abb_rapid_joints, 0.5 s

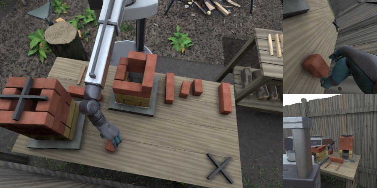R joints 20 80 289 40 -57 -105, 879 -192 96, 37 -20 -91, 48 88 0, 69, tips 15 6 122, 21 89 123, 4 90 123, -12 91 120, -28 91 104. Torso joints 619. Base. Camera 1070 -106 990, -42 12 -90, 19 98 4
MoveAbsJ [19.7,80.0,289.2,40.2,-56.7,-105.0], vmax, fine, tool0;
g_MoveTo 68.7;
Set_thumb [15.1,5.8,122.1];
Set_index [21.1,89.4,122.7];
Set_middle [4.3,89.5,123.1];
Set_ring [-12.0,90.6,119.7];
Set_little [-27.9,90.6,103.7];
Set_torso [618.6];
Set_base [0.0,0.0,0.0];

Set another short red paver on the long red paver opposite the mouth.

MoveAbsJ [19.5,76.6,304.2,41.9,-54.7,-108.4], vmax, fine, tool0;
g_MoveTo 54.2;
Set_thumb [15.1,10.8,122.1];
Set_index [21.0,77.8,122.8];
Set_middle [4.4,80.4,123.1];
Set_ring [-13.0,83.4,119.7];
Set_little [-27.7,87.8,104.8];
Set_base [-0.1,-0.1,0.0];
